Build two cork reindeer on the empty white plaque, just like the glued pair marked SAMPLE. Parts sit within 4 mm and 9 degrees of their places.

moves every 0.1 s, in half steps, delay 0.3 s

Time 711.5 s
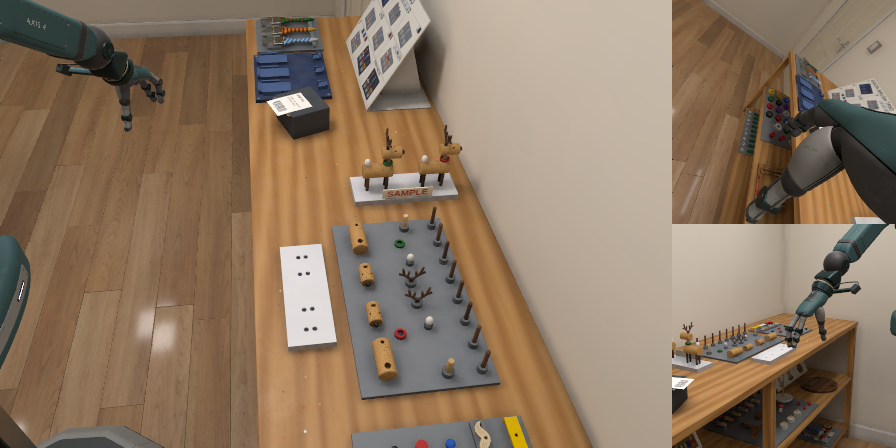C545 R396670508499600500529500596096t515488623i521606624m504606625e370569408

hold
Rm500498500
Ri498500500m500481499
Ri496500500m500456485
Ri495500500m501445462
Rm502459456
Ri498500500
Rm501496487
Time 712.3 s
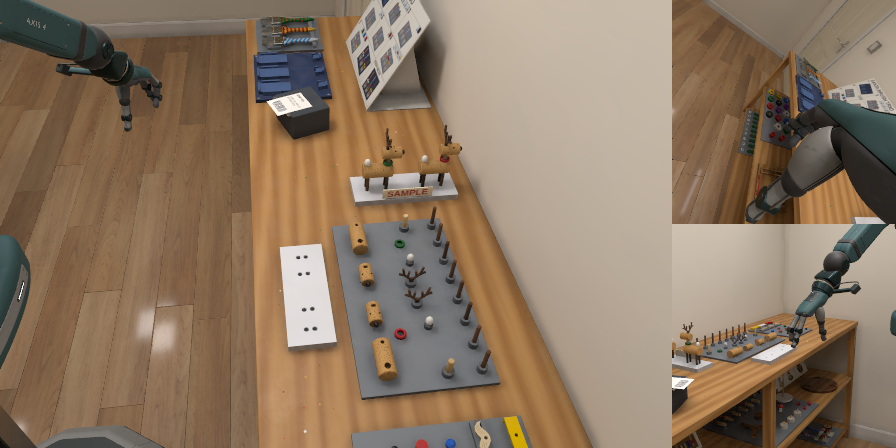C545 R396670508499600500529500596081t515488623i518606624m504562609e370569408

Rm501499493
Rt500501500i499499500m500500495
R496486502t500511501i499489501
R492466509501502503500t500514501
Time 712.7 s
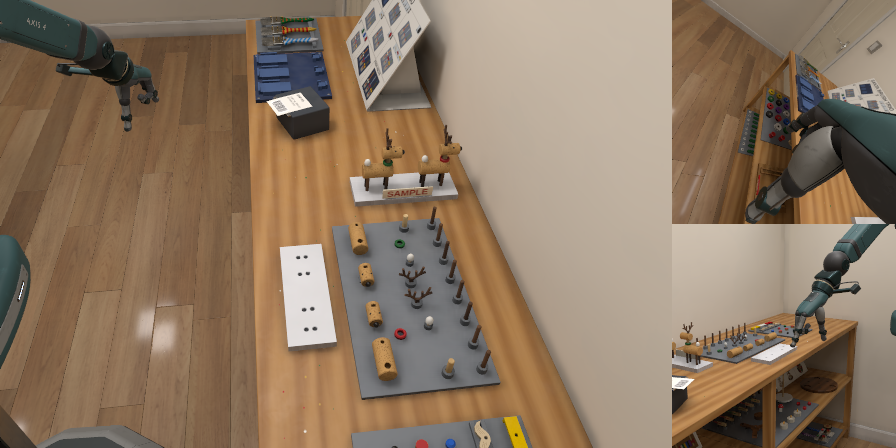C545 R396670508499600500529500596072t515488623i516605624m506544577e370569408

R479454525505506507500t500515501i500486501
R463452543509510512500t500513500i500487500
R446458561511514518500t500513500i500487500
R437470572511516520500t500513500i500489500
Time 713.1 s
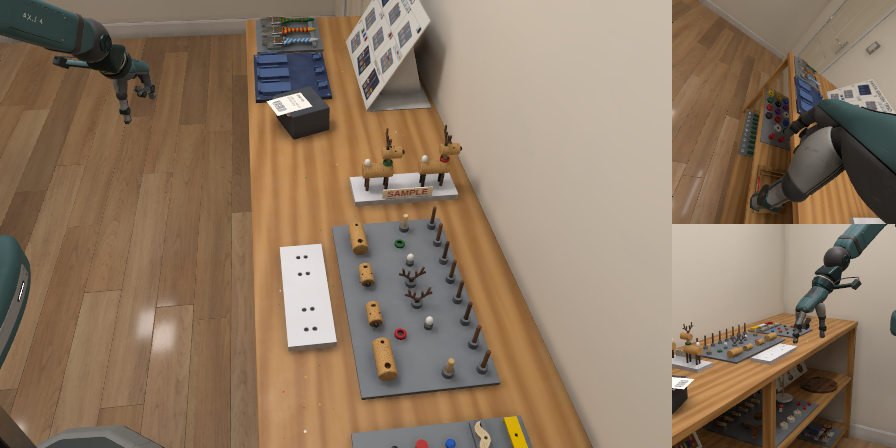C545 R394664511497600502531499595052t515501624i515593625m506544574e369568407

R431482580512518523500t500512500i500488500
R428490581514518524500t500510500i500488500
R429496579513518526500t500509500i500488500
R433498576513518526500t500509500i500495500
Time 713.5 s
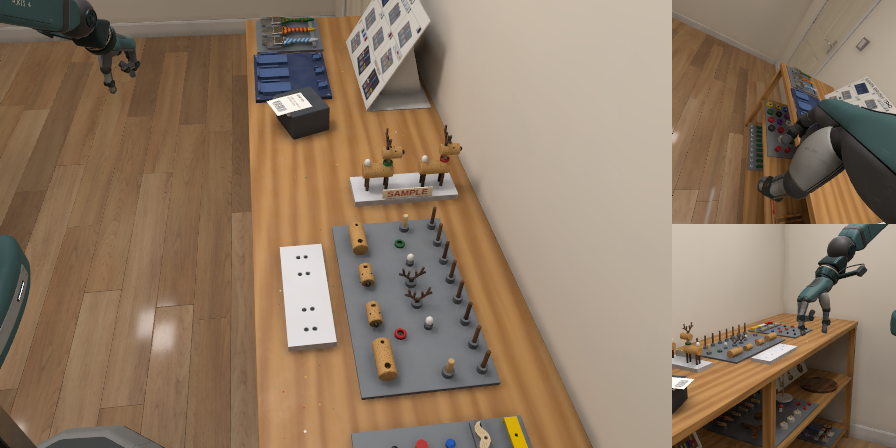C545 R381657525483598510542498591029t515517624i515577625m506544574e366572412

R439502569512516523500t500508500i500495500
R448506558510514519500t500504500i500496500
R465504537506508513500t500500499i500497500
R484500516503504506500t500507498i501491498m500500499
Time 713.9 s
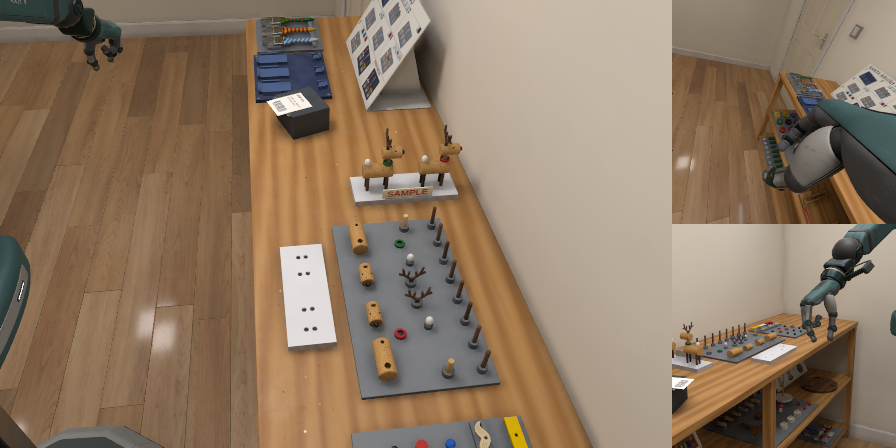C545 R366656542468593521553499585013t515527625i515568626m506544574e362580421

Rt500501500i500498500m501500500
Rt501506499i501494498m500500499
Rt500498501i500503501
Rm500500501 B500500498
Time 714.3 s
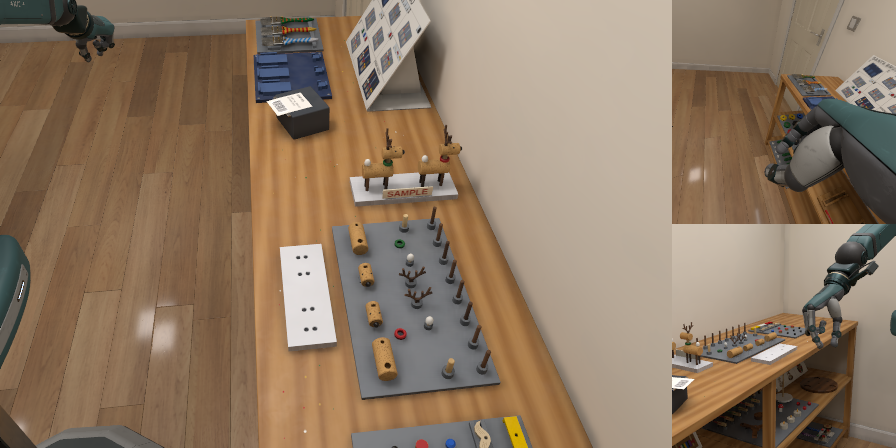C545 R362657547464590525557500582005t515532623i516560625m506544574e361584424

R500500500i499504501m500500501 B502500493
B504500486
B505500479
R503500499 B507500473
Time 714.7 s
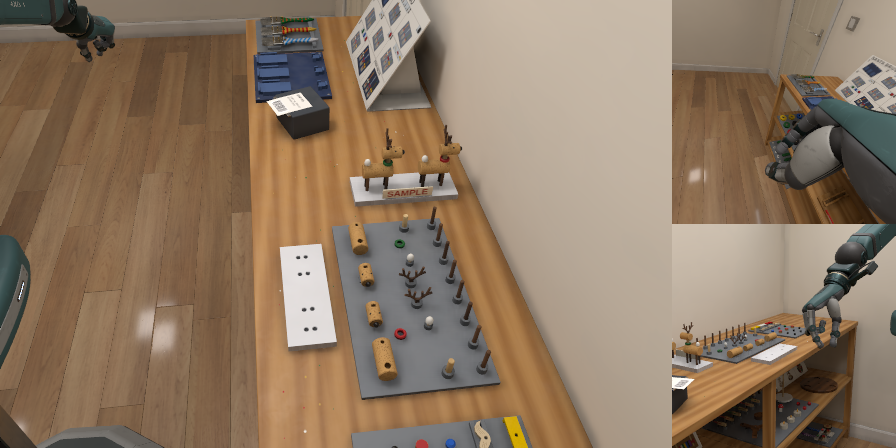C545 R364657547464590525558500582008t515530624i516563625m506544574e361584424

R501500498 B509500466
B510500460
B512499453
B514499447
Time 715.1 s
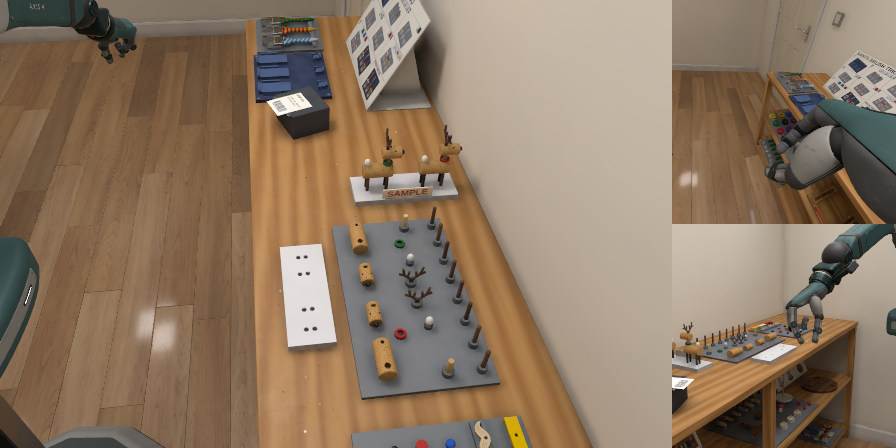C545 R380657545466590528564500577008t515530624i515563625m506544574e369584423

R504500498 B515499443
B516499438
B517499434
B518499428
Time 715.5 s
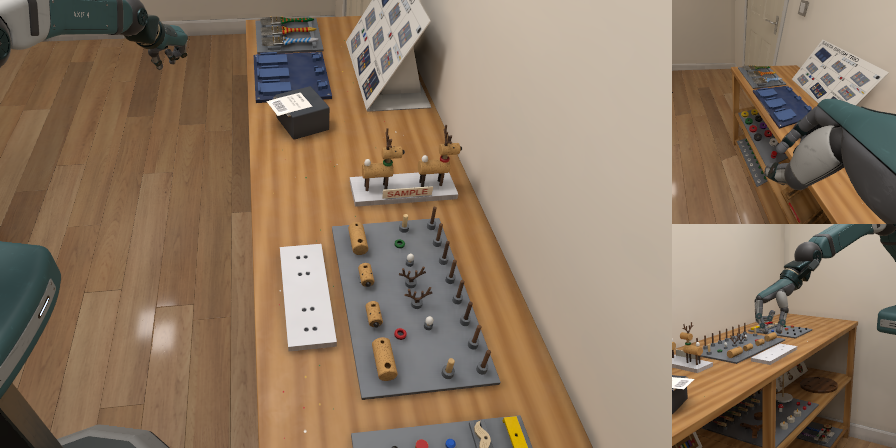C545 R420657535471590533576500565008t515530624i515563625m506544574e385584417

B519499425
R501498498 B520498422
B521498419
B522498417
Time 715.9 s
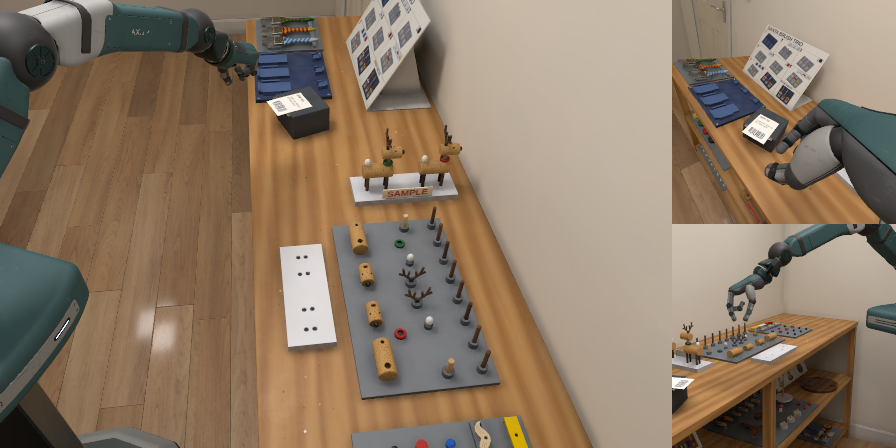C545 R463657514479590538588500547008t515530624i515563625m506544574e404584407

B522498417
B522498414
B522498414
B522498414
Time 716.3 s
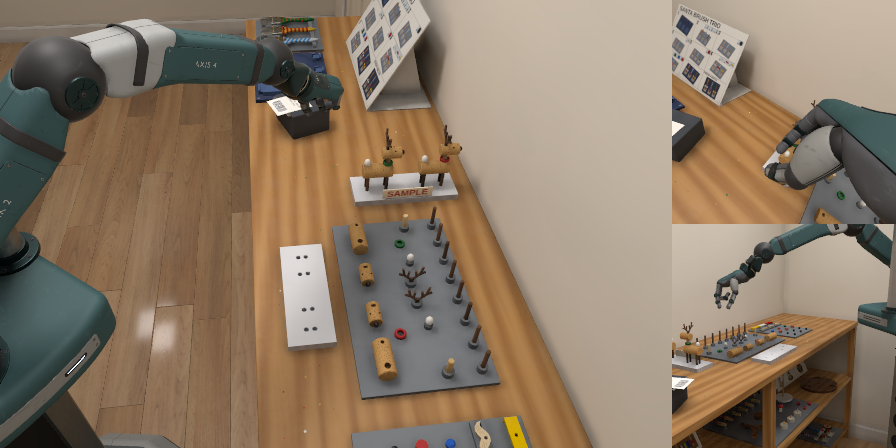C545 R508657478489590542597500524008t515530624i515563625m506544574e424584389

B522498415
B522498416
B521498418
B521498420
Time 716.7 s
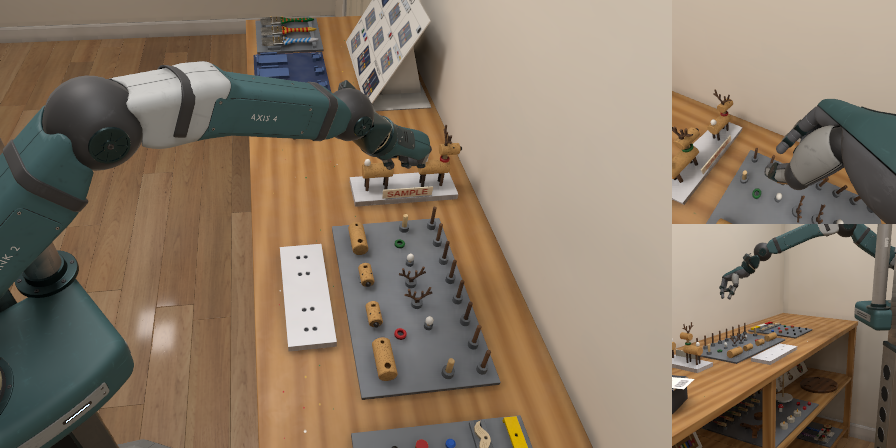C545 R539657437499590544600500502008t515530624i515563625m506544574e439584366

B520498422
B519498425
B518498429
B517498433
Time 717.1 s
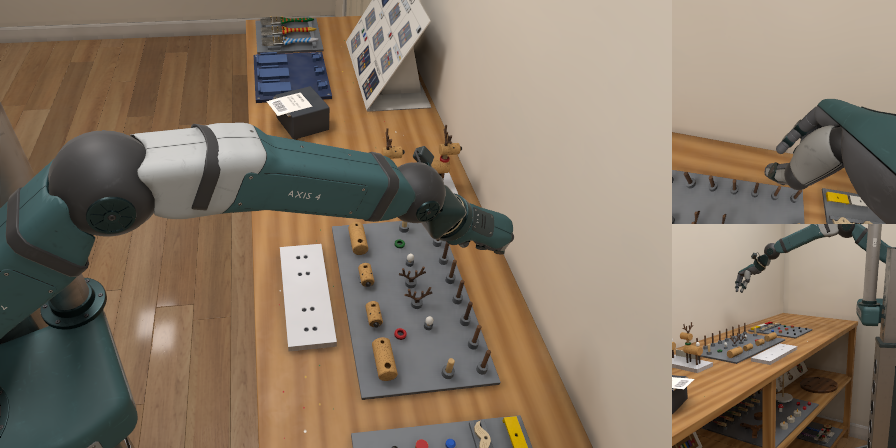C545 R562657386510590543597500478008t515530624i515563625m506544574e447584342

B516498439
B515499443
B513499449
R499500502 B512499453
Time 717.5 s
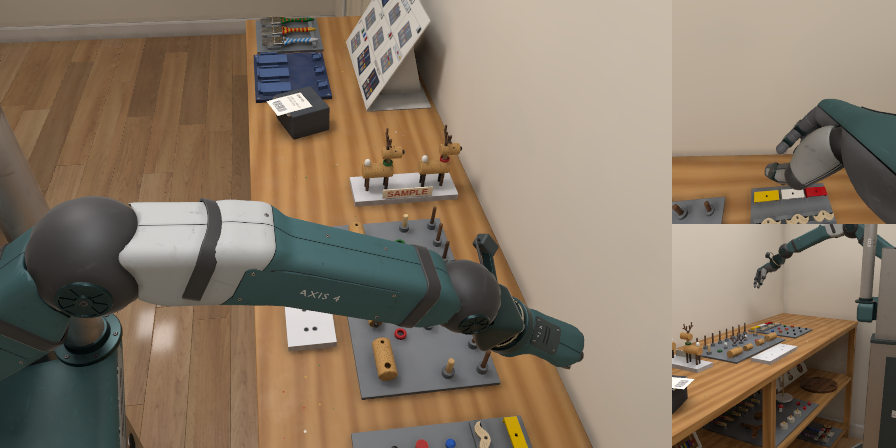C545 R571657341518590540591500458008t515530624i515563625m506544574e450584321

B510499459
B509499466
B507499472
R499498502 B505499478
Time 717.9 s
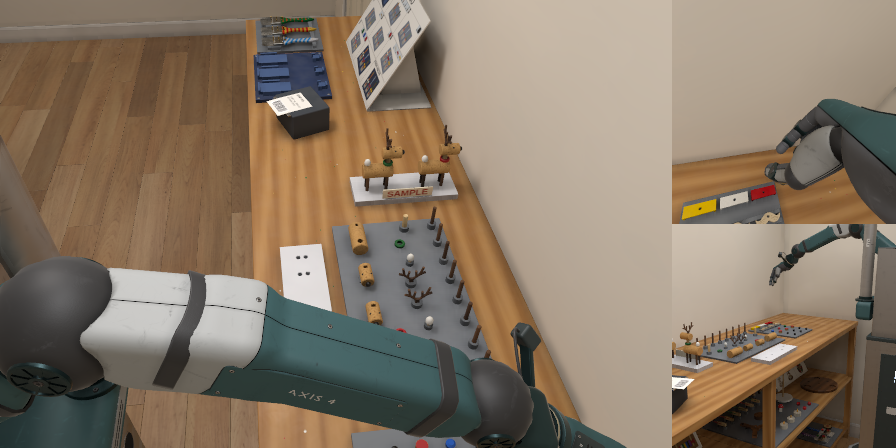C545 R571657306524590537584500445008t515530624i515563625m506544574e449584306

B503499485
R500500504 B502499492
B499499497
R500500500 B493499500
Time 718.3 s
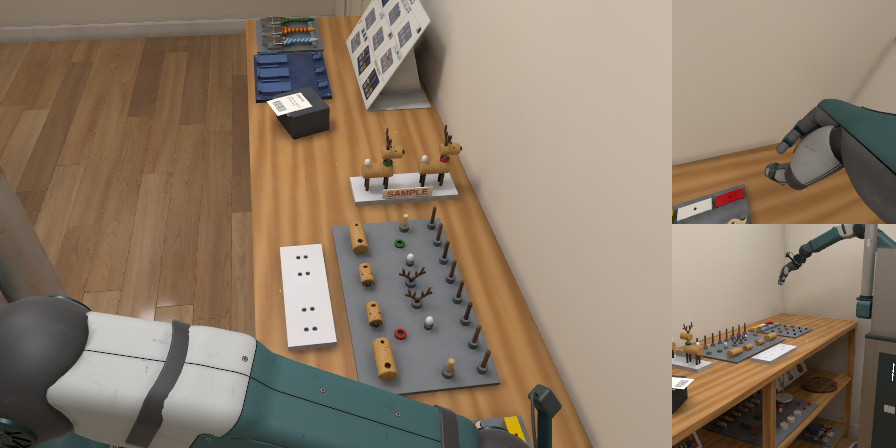C545 R570657295526590536581500441008t515530624i515563625m506544574e448584299

B487499500
B480499498
B474499496
B467500495
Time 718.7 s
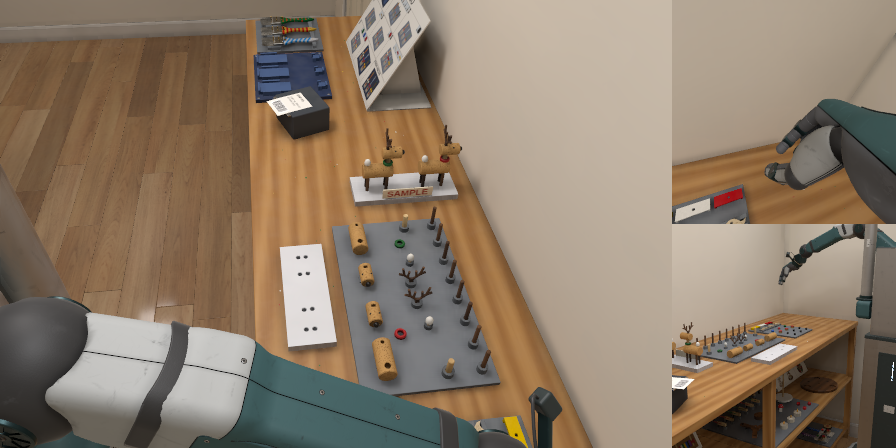C545 R570657298526590536581500441008t515530624i515563625m506544574e448584302

B461500495
B456500496
B451500497
B446500497
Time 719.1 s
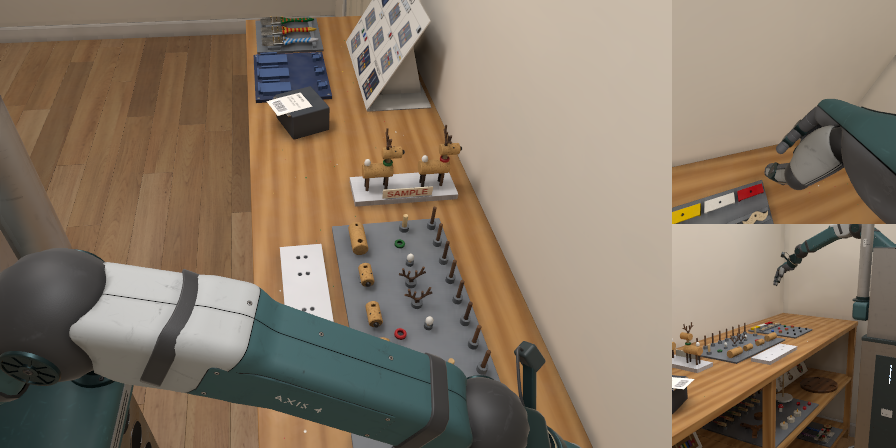C545 R570657316525590536582500442008t515530624i515563625m506544574e447584316

B441501498
B438501499
B434501501
B431501502
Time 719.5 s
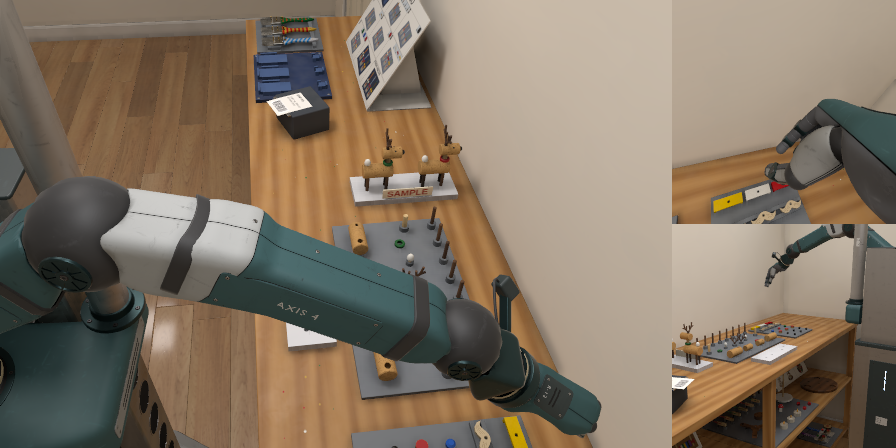C545 R568657340525590536582500443008t515530624i515563625m506544574e446584339

B429501503
B427501504
B425501505
B425501506
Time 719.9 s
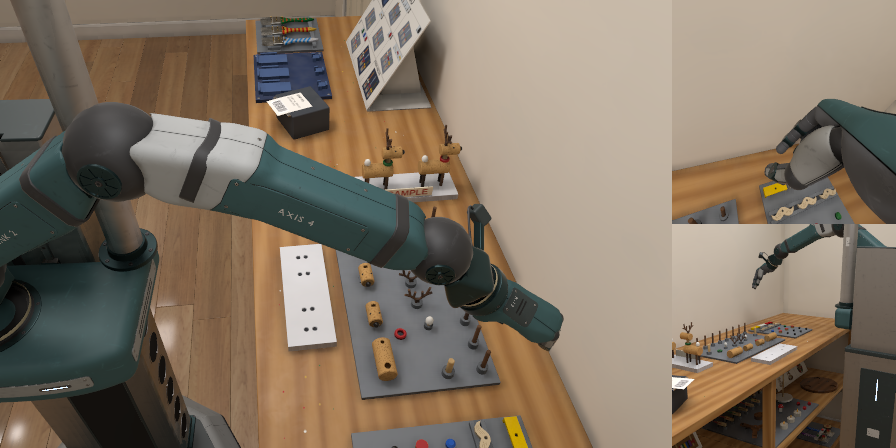C545 R567657367525590536582500443008t515530624i515563625m506544574e444584368

B424500507
B426500507
B427500506
B428500505
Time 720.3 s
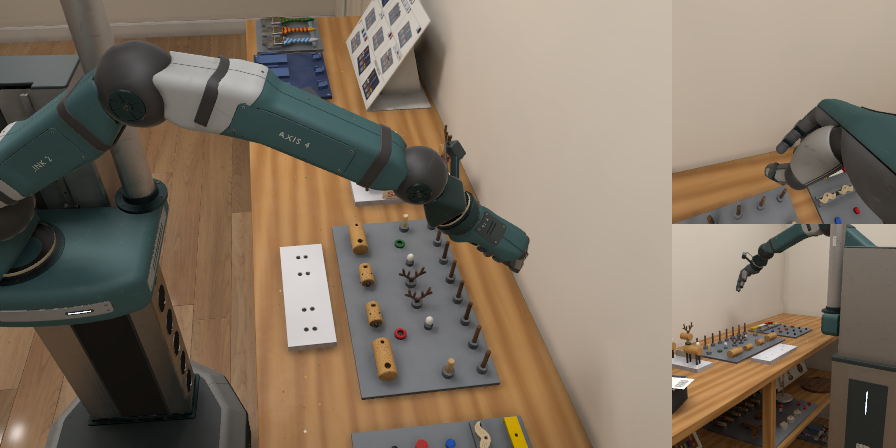C545 R564657406524590537583500445008t515530624i515563625m506544574e442584401

B430500506
B434500506
B437500505
B441500504
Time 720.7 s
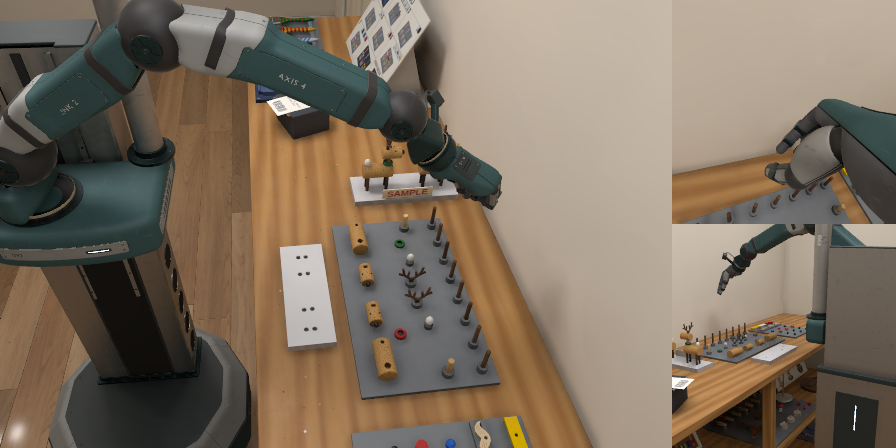C545 R562657435524590537584500445008t515530624i515563625m506544574e439584432

B446500504
B450500504
B455500504
B461500504
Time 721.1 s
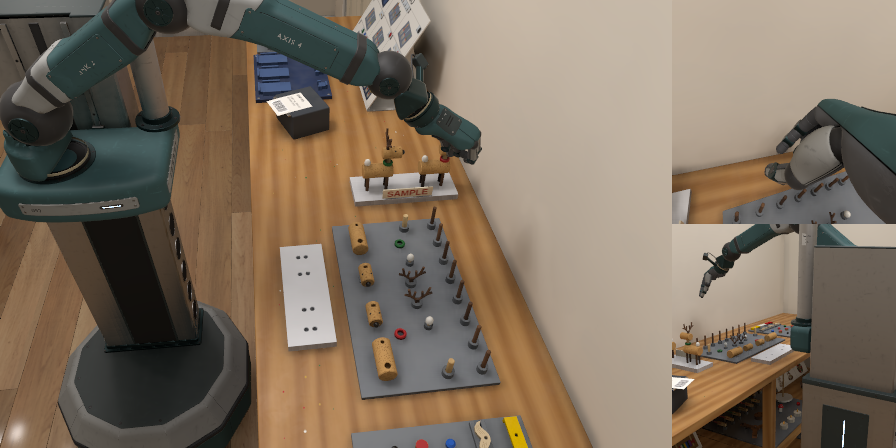C545 R559657462523590537584500446008t515530624i515563625m506544574e437584458

B468500503
B473500502
B480500501
B486500501
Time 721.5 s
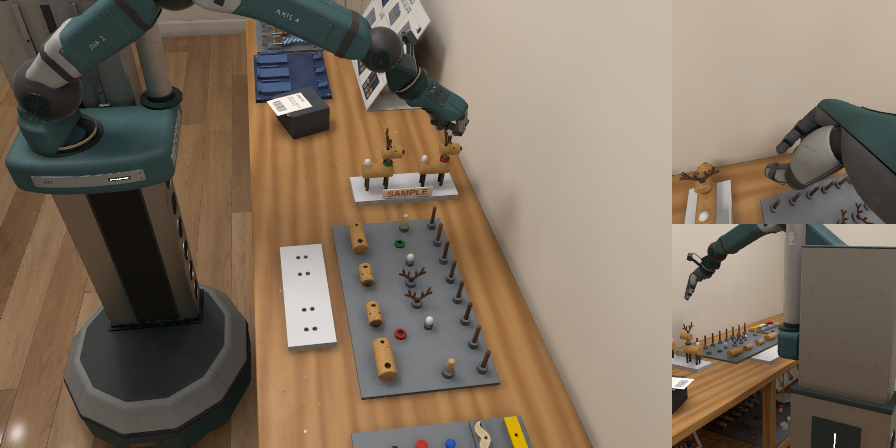C545 R558657481523590537585500447008t515530624i515563625m506544574e435584476

hold
hold
hold
hold
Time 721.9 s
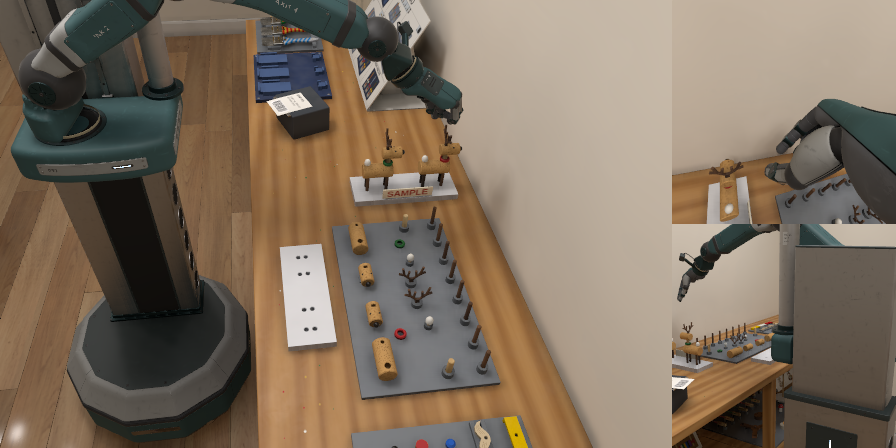C545 R557657488523590537585500448008t515530624i515563625m506544574e434584482

hold
R497510482500502500500
R495520460500506500500
R493536445500508500500
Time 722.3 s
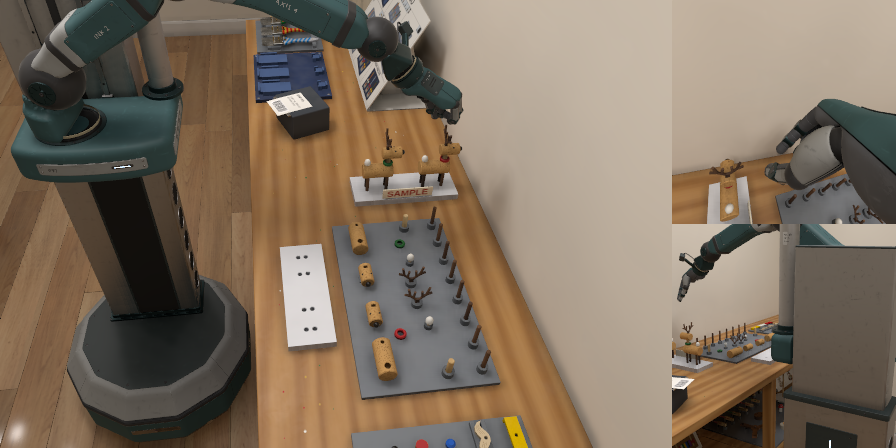C545 R557657488523590538585500448008t515530624i515563625m506544574e434584482

R493548440500508500500
R490564437500510500500
R492574438500510500500
R493584445500508500500
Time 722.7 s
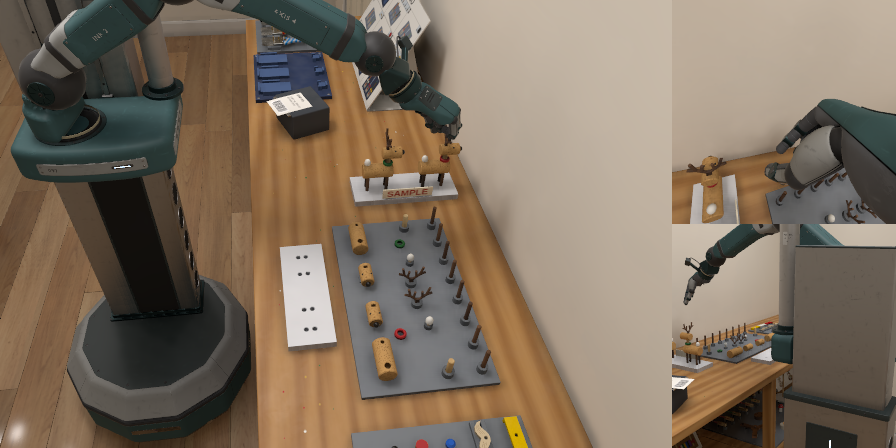C545 R556666476525590536582500443009t515530624i515563625m506544574e435585479

R495588458498506499500
R496582470
R497572482500502500500
R497558489500502500500
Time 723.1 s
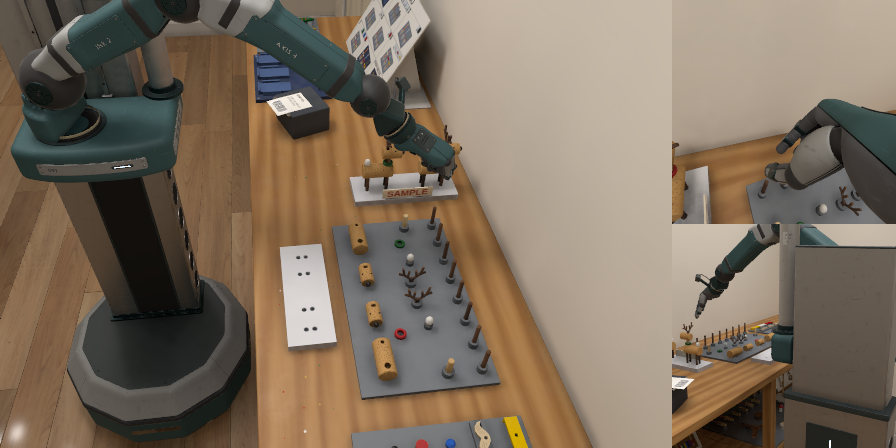C545 R555681467527590535579500439009t515530624i515563625m506544574e439592474

R497544494
R498526496
hold
hold
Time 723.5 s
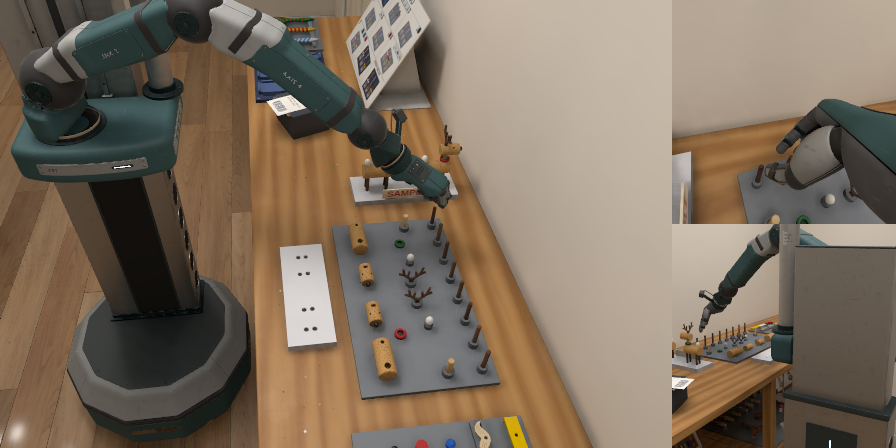C545 R554694464527590534578500438009t515530624i515563625m506544574e443599472

hold
R507506508
R514516515501498498500
R515526518
R511528513
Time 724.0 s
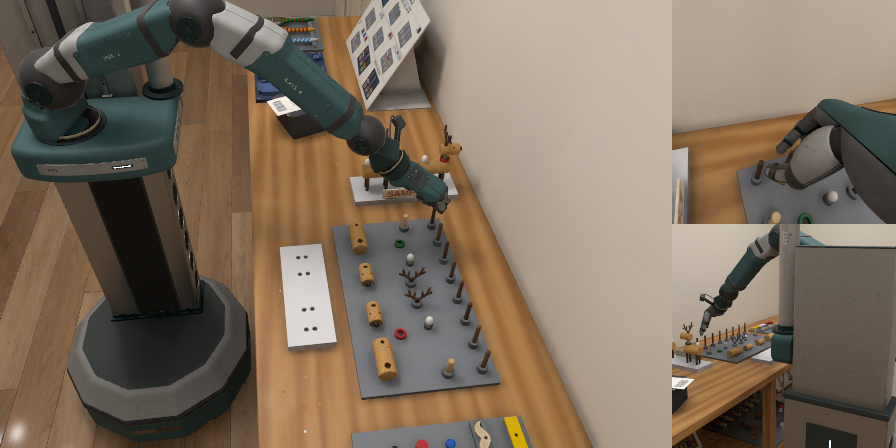C545 R554695464527590534578500438009t515530624i515563625m506544574e444600472

R505526507
R501520503
R499512502500500500500
hold
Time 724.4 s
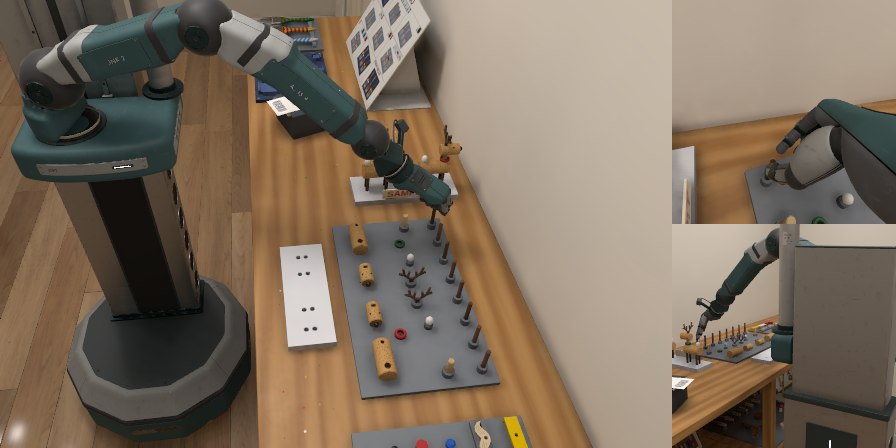C545 R557701467527590535579500439009t515530624i515563625m506544574e446606473

hold
hold
Rt500505500i501495500
R498500499
Rt500505500i500495500
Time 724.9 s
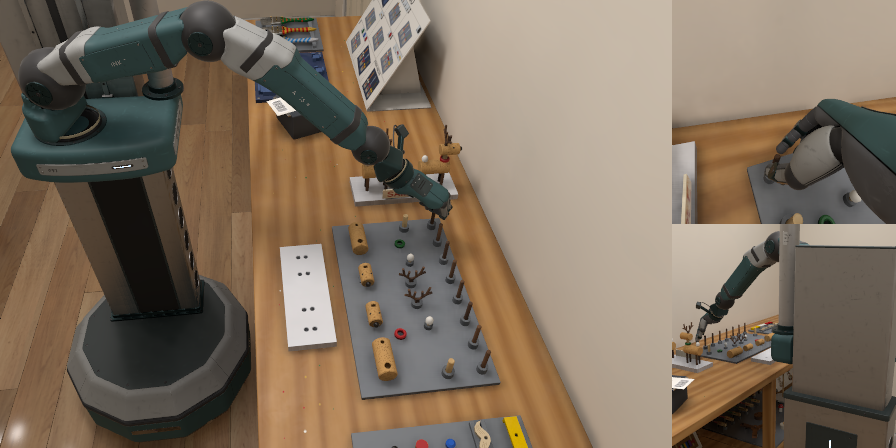C545 R557703467527590535579500439008t515530624i515563625m506544574e446607473

Rt500505500i500495500
Rt500504500i500495500
Rt500505500i501495500
Rt500503499i501497499m500500499
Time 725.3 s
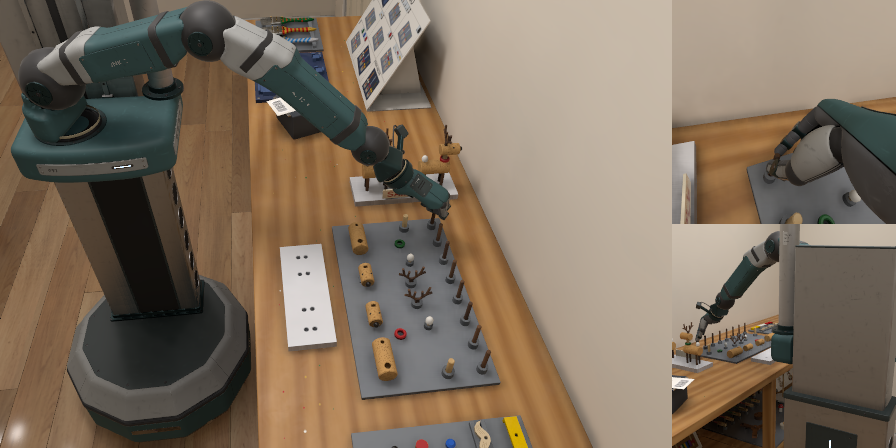C545 R557703467527590535579500439000t515536625i516557626m506544574e446606473

Rm500500497
R500490500i500497498
R500472500m500500497
R497450498m500500498
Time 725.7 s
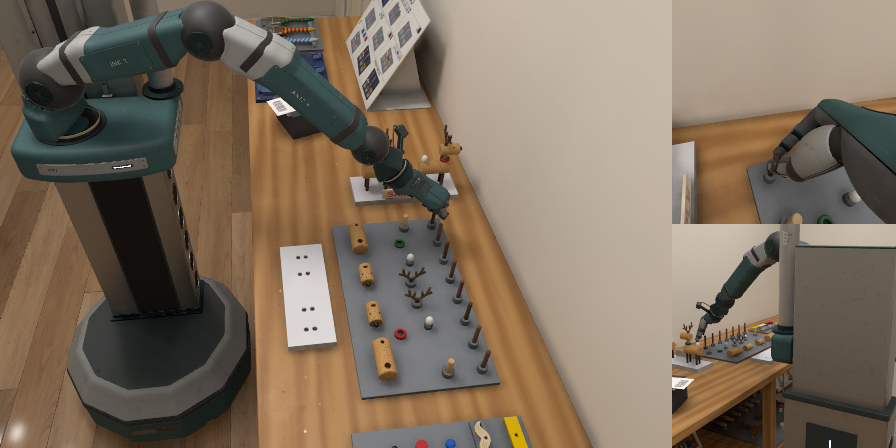C545 R557703467527590535579500439000t515537625i516556626m506544572e446606473

R493436496
R472434488500502500500
R438450480500504500500
R411468469500506500500
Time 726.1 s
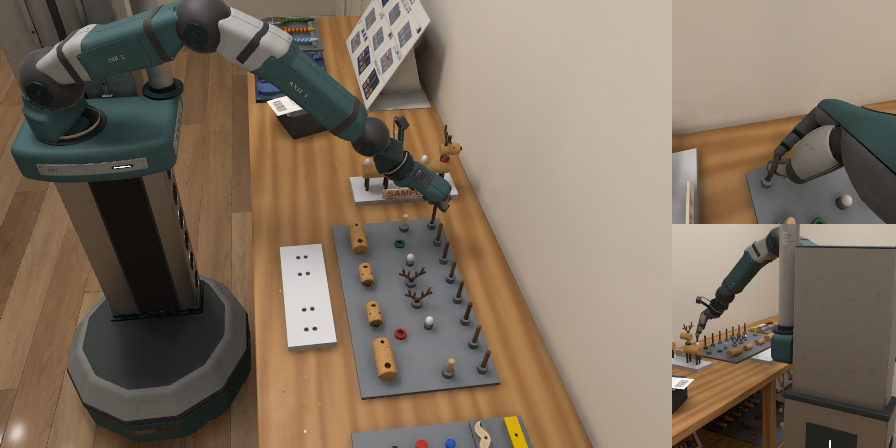C545 R556692467528590535579500438000t515536625i516556625m506544570e444600474

R400484465499508502500
R400494465499508502500
R400500465499508502500
R398502464499510502500
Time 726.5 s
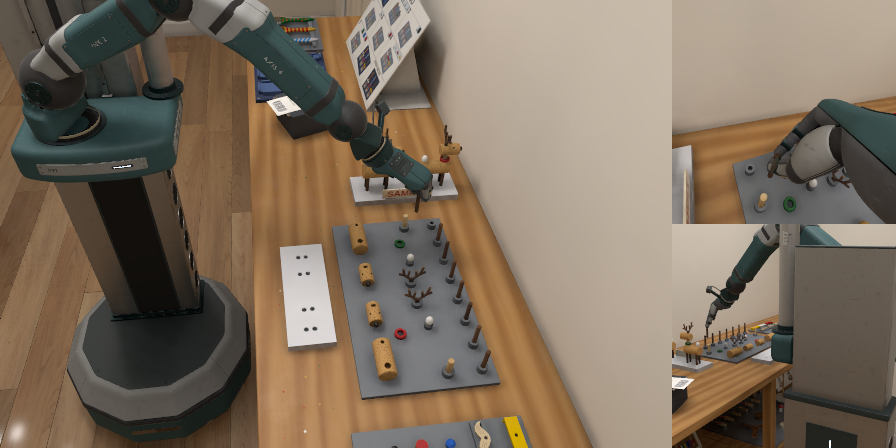C545 R537686460530590533576499435000t515536625i516556625m506544570e434585472

R398506464501510503500
R398510464501510503500
R400514465499512502500
R400518465500512500500
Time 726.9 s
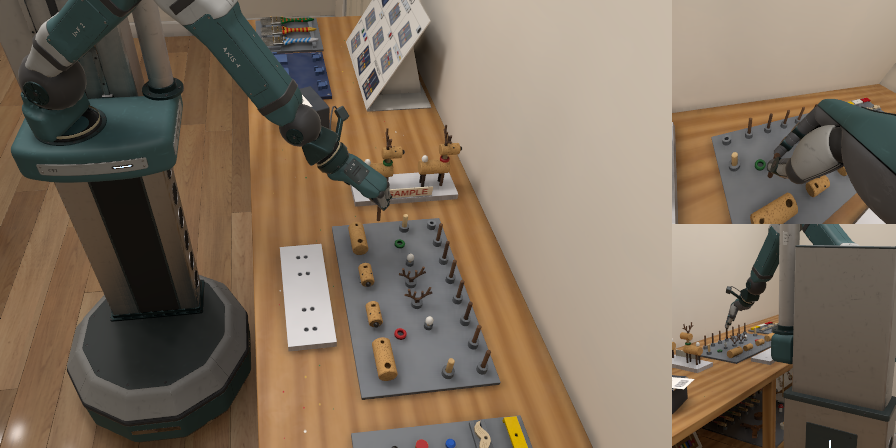C545 R516686453531590531571499429000t515536625i516556625m506544570e424574469

R406524466499512502500
R417528468501512503500
R430532473499510502500
R448534482500508500500
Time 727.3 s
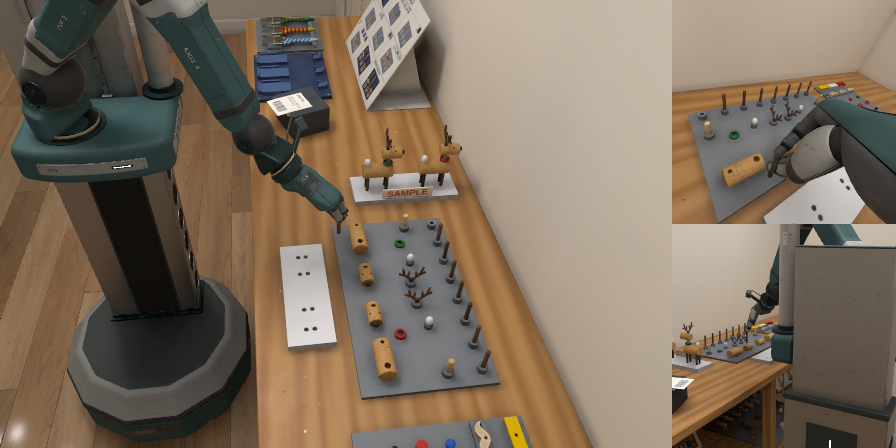C545 R496691446534590528565499424000t515536625i516556625m506544570e417569466

R468534488
R483526493499502502500
hold
hold
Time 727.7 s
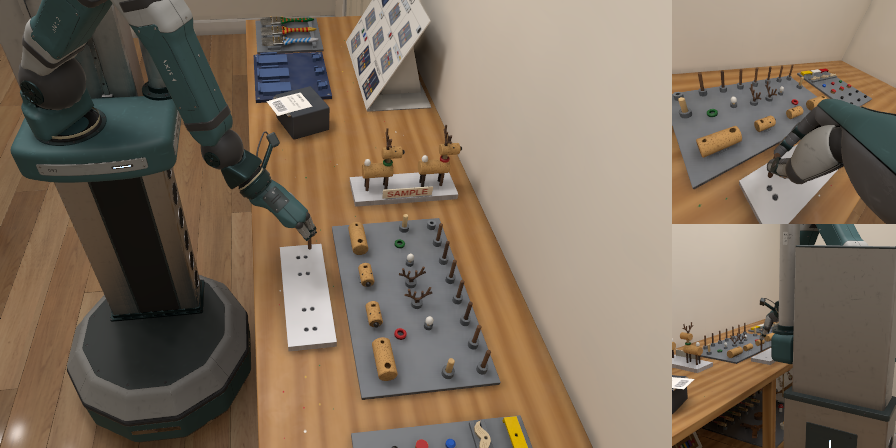C545 R487697443535590526561499421000t515536625i516556625m506544570e417570463

R499500497
hold
R500502500502502501500
R501506503
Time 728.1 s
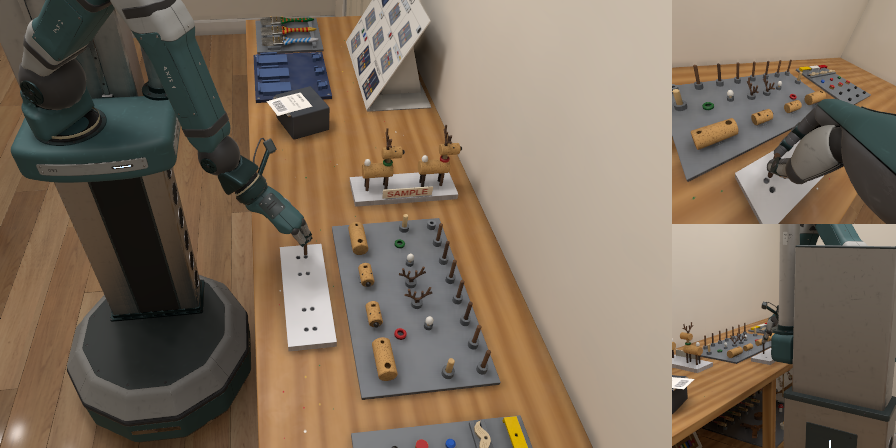C545 R486698442535590526561499420000t515536625i516556625m506544570e418571462

R501510503503502502500
R501512503503502502500
R501512503
R500510500502502501500
